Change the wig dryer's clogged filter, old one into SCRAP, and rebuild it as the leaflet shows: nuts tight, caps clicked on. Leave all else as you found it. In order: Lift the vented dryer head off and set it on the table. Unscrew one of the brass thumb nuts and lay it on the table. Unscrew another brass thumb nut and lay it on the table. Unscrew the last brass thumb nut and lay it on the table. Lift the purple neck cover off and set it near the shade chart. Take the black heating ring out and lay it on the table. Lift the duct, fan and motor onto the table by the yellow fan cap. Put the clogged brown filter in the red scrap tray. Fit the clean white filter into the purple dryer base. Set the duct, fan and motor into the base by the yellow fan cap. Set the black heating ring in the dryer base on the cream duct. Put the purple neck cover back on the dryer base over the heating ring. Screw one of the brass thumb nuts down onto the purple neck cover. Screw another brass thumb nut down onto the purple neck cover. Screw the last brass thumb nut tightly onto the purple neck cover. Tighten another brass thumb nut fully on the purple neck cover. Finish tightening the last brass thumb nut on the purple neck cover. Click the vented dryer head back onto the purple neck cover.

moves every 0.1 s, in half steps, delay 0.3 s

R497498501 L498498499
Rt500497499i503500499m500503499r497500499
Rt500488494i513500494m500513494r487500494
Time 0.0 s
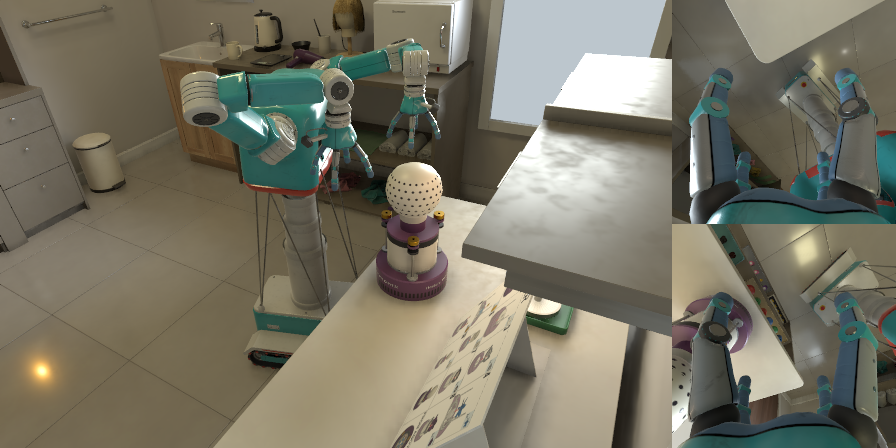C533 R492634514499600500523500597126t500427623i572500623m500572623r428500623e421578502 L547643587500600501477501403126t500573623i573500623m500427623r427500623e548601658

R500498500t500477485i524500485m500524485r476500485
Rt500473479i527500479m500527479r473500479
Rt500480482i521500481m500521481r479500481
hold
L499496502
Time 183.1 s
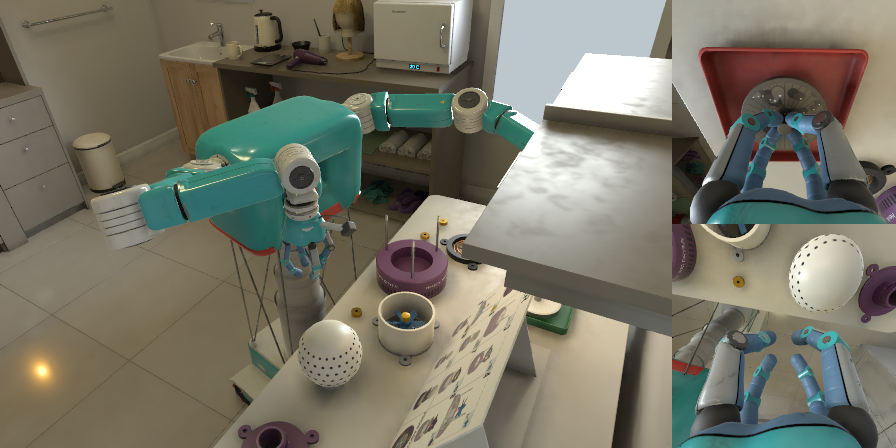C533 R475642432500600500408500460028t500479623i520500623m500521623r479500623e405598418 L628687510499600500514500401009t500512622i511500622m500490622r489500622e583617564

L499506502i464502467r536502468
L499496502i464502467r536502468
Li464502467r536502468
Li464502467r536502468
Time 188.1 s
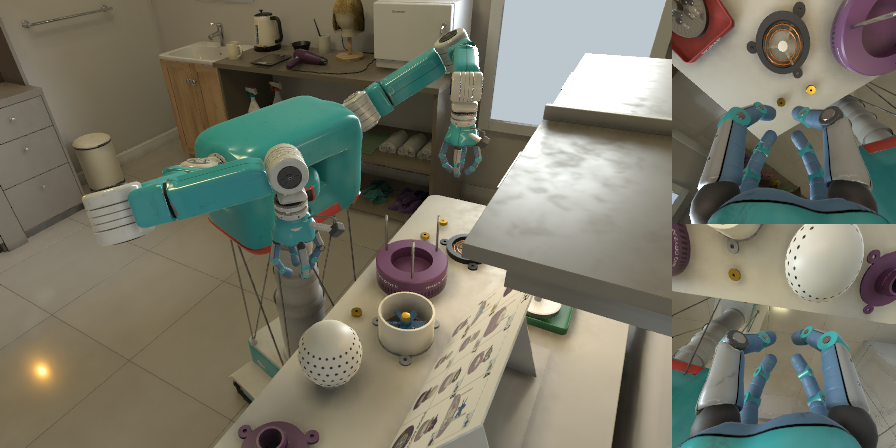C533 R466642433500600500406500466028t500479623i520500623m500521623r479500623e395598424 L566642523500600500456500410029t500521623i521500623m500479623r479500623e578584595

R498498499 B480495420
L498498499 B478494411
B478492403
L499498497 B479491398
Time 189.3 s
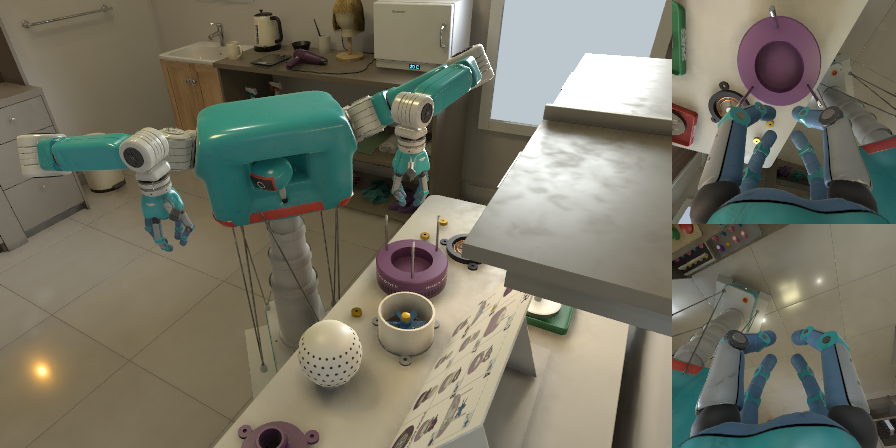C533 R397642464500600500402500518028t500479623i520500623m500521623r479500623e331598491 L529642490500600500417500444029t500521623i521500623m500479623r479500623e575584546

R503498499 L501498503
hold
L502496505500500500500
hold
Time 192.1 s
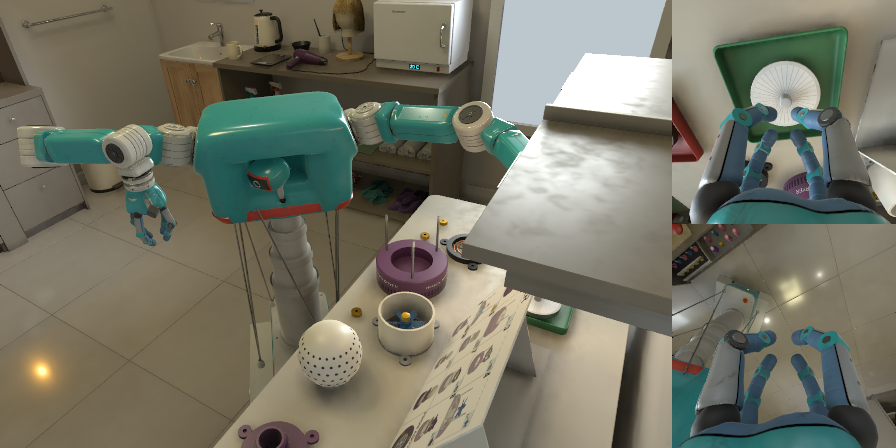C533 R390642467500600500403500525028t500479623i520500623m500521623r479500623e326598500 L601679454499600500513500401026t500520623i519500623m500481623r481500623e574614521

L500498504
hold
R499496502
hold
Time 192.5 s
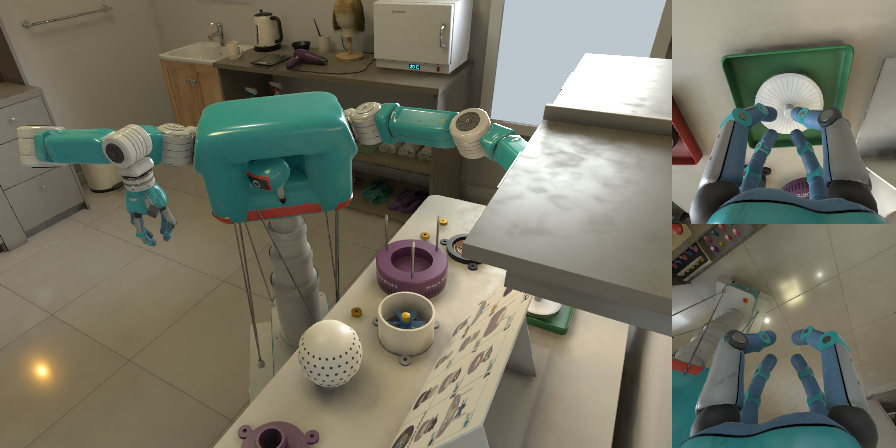C533 R390642467500600500403500525028t500479623i520500623m500521623r479500623e326598500 L602679454499600500514500401026t500520623i519500623m500481623r481500623e574615520

hold
L494510498
L490524494
R499498502 L491528494
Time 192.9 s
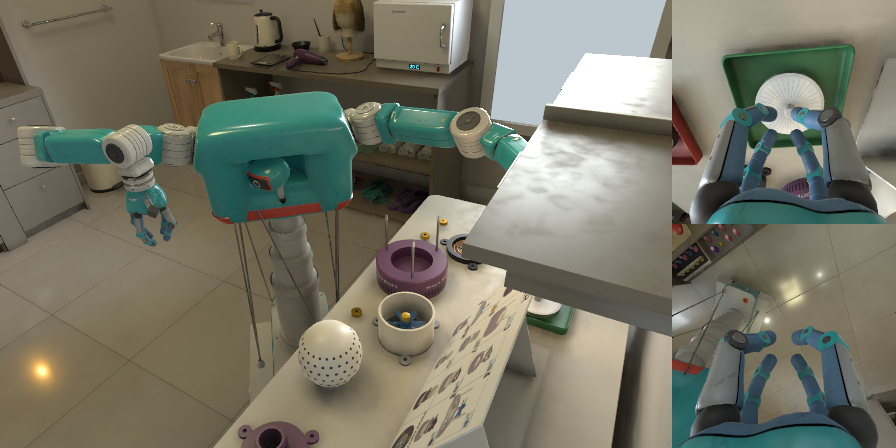C533 R390642467500600500403500525028t500479623i520500623m500521623r479500623e326598500 L602679454499600500514500401026t500520623i519500623m500481623r481500623e574615520

L494524498
L497520501
L499516502
L500508500
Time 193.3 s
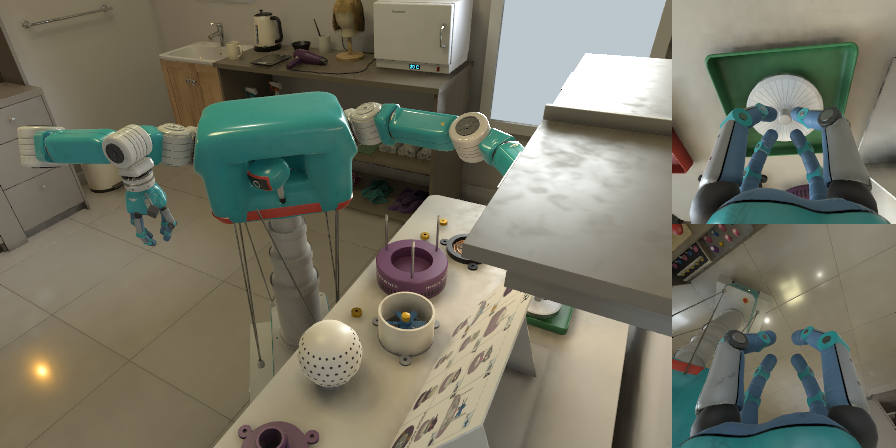C533 R390642467500600500403500525028t500479623i520500623m500521623r479500623e326598500 L600685453499600500515500401026t500520623i519500623m500481623r481500623e573618519

hold
hold
hold
Lt500495500i495500500m500505500r505500500
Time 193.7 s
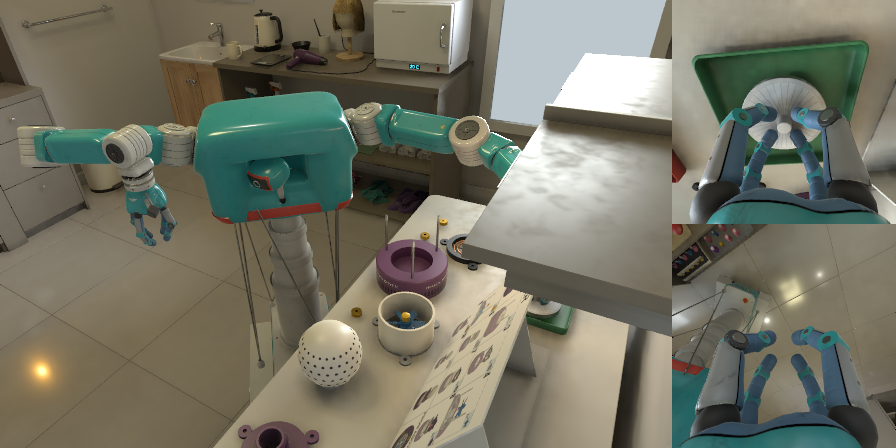C533 R390642467500600500403500525028t500479623i520500623m500521623r479500623e326598500 L600687453499600500514500401026t500520623i519500623m500481623r481500623e573619519

L500496504
Lt500495500i495500500m500505500r505500500
Lt500495500i494500500m500506500r505500500
Lt500495500i495500500m500506500r505500500
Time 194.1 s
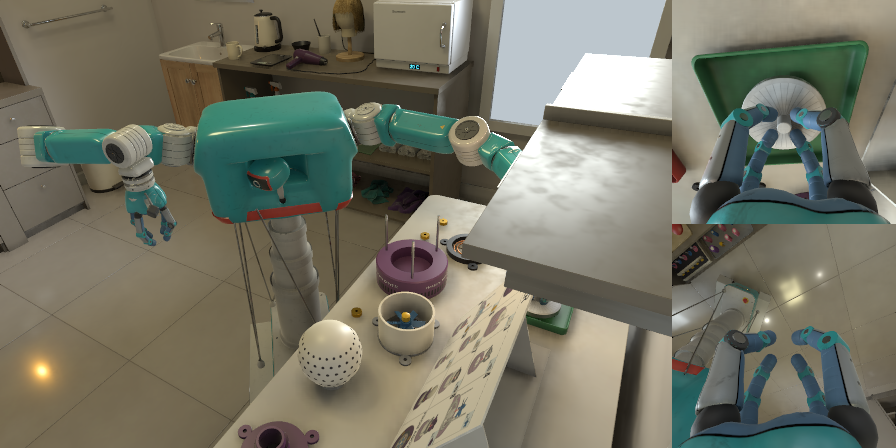C533 R390642467500600500403500525028t500479623i520500623m500521623r479500623e326598500 L600687453499600500514500401020t500516623i516500623m500483623r483500623e573619519

Li494500500m500506500r506500500
Lt500495497i493500496m500507496r507500496
Lt500487492i481500488m500519488r519500488
Lt500479486i472500478m500529478r528500478
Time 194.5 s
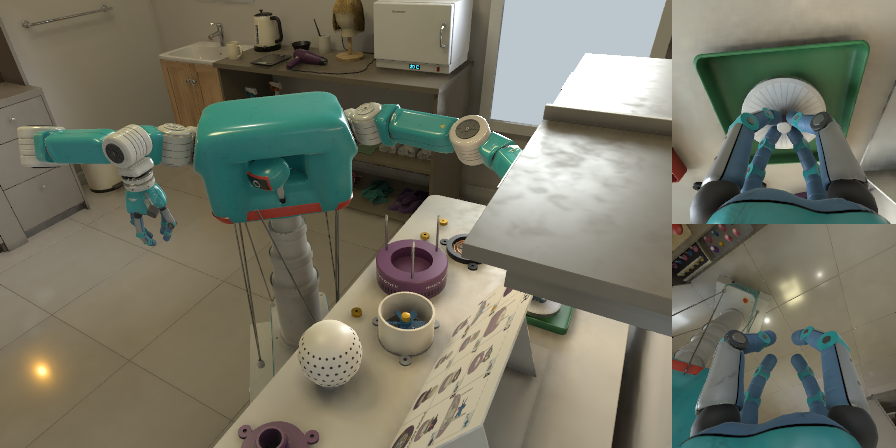C533 R390642467500600500403500525028t500479623i520500623m500521623r479500623e326598500 L600687453499600500514500401013t500513624i513500624m500487625r487500624e573619519

L499494502t500478485i470500477m500530476r530500477
L497478501m500530477
L494460504t500479486i471500478
L479442515m500529478r529500478
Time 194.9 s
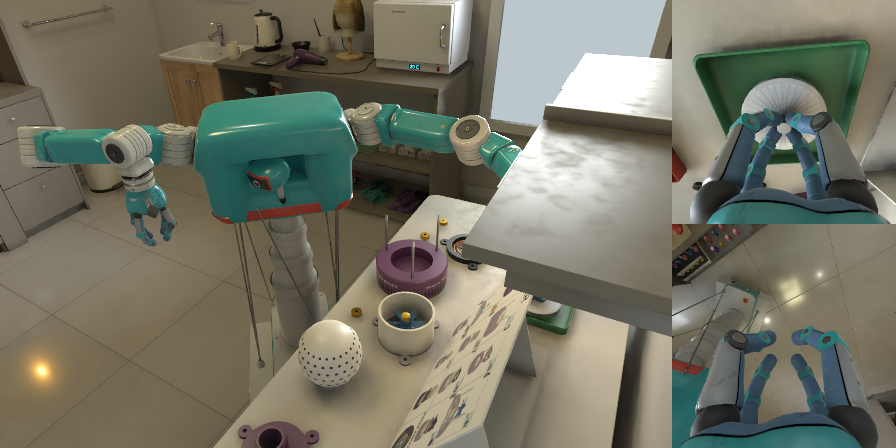C533 R390642467500600500403500525028t500479623i520500623m500521623r479500623e326598500 L600687453499600500514500401009t500511623i511500623m500489623r488500623e573619519

L461430528e524432544
L441424539e524424559
L427424548
L421424553
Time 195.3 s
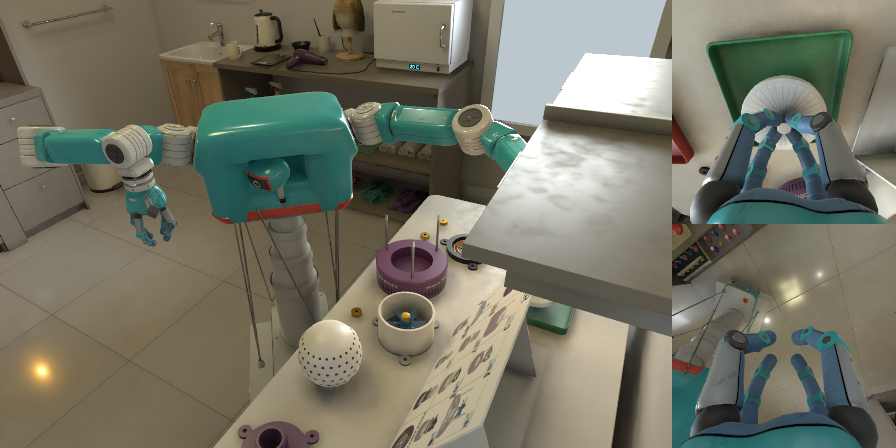C533 R390642467500600500403500525028t500479623i520500623m500521623r479500623e326598500 L596676456499600500514500401009t500511623i511500623m500489623r488500623e576609525

L418424554
L417424553
L418424554500502500500
L426430550
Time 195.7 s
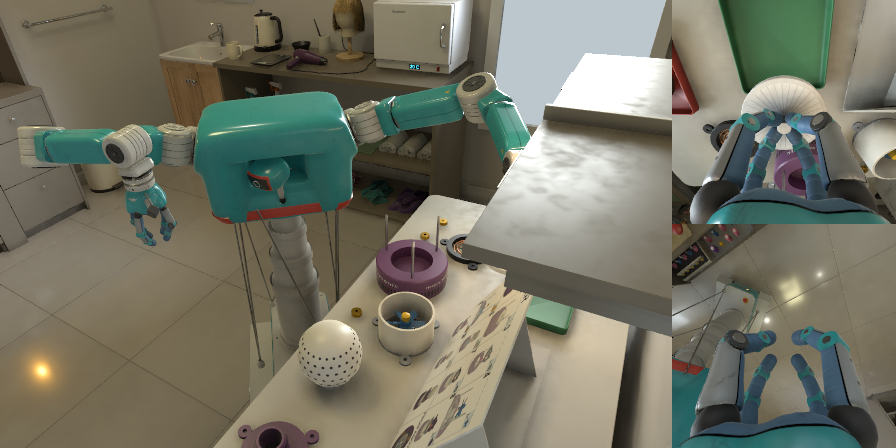C533 R390642467500600500403500525028t500479623i520500623m500521623r479500623e326598500 L579660467500600500515500401009t500511623i511500623m500489623r488500623e581596539

L435438543
L451454532
L466468521
L484482513
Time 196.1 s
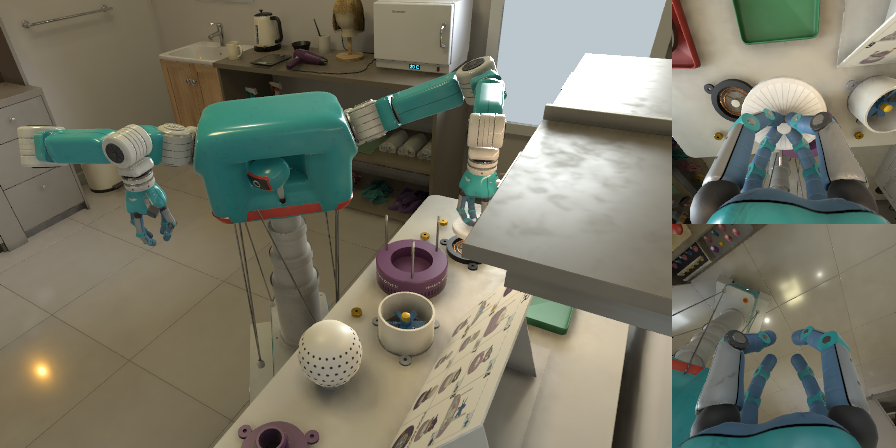C533 R390642467500600500403500525028t500479623i520500623m500521623r479500623e326598500 L563646477500600499514499401009t500511623i511500623m500489623r488500623e582590548

L496492505
hold
hold
L499498502
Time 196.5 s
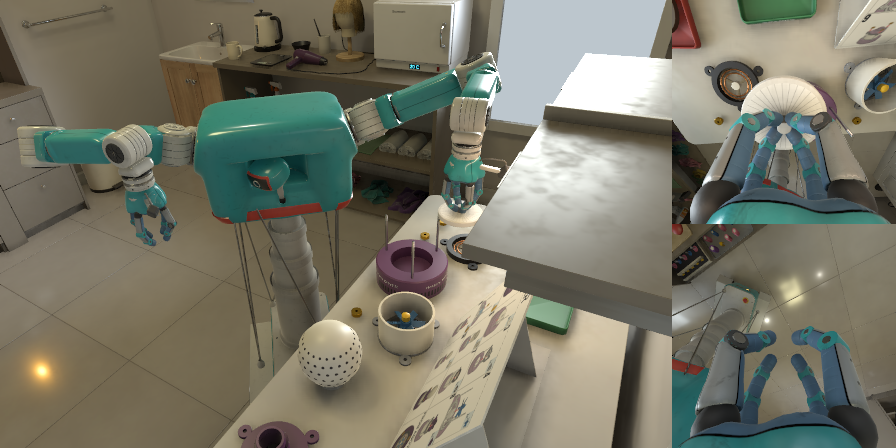C533 R390642467500600500403500525028t500479623i520500623m500521623r479500623e326598500 L559641480500600500514500401009t500511623i511500623m500489623r488500623e582589550

B501500506
B504500517
B507500531
R502498501 L503498503 B509501544
